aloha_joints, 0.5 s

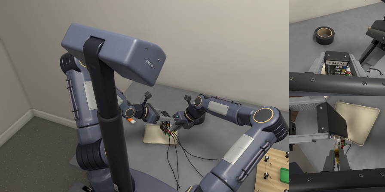R joints 8 61 43 91 -29 47 -7, 449 83 146, -19 55 -82, 71 -50 -49, 10. L joints 26 30 16 131 -44 -28 -7, 484 150 175, 70 -49 -53, -54 -84 6, 55. Torso joints 559. Base. Camera -306 -289 1030, 64 45 -63, 54 -84 -5
[0.454, 0.521, 0.274, 2.281, -0.766, -0.490, -0.120, 0.50, 0.133, 1.068, 0.757, 1.580, -0.506, 0.822, -0.127, 0.09, 0.559, 0.000, 0.000, 0.000]

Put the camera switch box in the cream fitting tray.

[0.455, 0.520, 0.275, 2.282, -0.768, -0.491, -0.118, 0.41, 0.116, 1.080, 0.756, 1.551, -0.503, 0.835, -0.126, 0.00, 0.559, 0.000, 0.000, 0.000]
